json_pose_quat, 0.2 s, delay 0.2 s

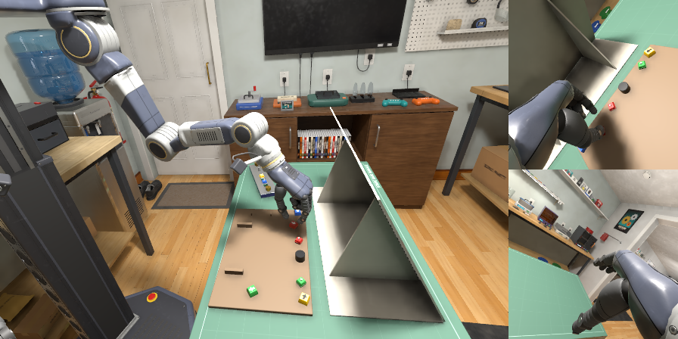R 485 -237 250, 64 -5 -77, 76 -6 64, 96, tips 15 -12 123, 21 106 124, 4 106 125, -13 107 122, -28 104 102. L 589 226 59, -1 1 -100, -100 7 1, 12, tips 15 -28 124, 15 -66 126, 6 -43 74, -10 -40 66, -21 -39 60. Base. Camera 734 -234 471, -40 77 -49, 90 43 -7
{"right": {"position": [0.485, -0.237, 0.250], "rotation": [0.250, 0.688, 0.640, 0.233], "gripper": 0.096, "thumb": [0.015, -0.012, 0.123], "index": [0.021, 0.106, 0.124], "middle": [0.004, 0.106, 0.125], "ring": [-0.013, 0.107, 0.122], "little": [-0.028, 0.104, 0.102]}, "left": {"position": [0.589, 0.226, 0.059], "rotation": [0.000, 0.682, -0.732, -0.006], "gripper": 0.012, "thumb": [0.015, -0.028, 0.124], "index": [0.015, -0.066, 0.126], "middle": [0.006, -0.043, 0.074], "ring": [-0.010, -0.040, 0.066], "little": [-0.021, -0.039, 0.060]}, "base": [0.000, 0.000, 0.000]}

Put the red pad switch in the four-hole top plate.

{"left": {"position": [0.613, 0.199, 0.054], "rotation": [0.000, 0.641, -0.768, -0.001], "gripper": 0.011, "thumb": [0.015, -0.029, 0.124], "middle": [0.006, -0.044, 0.074], "little": [-0.021, -0.039, 0.059]}}
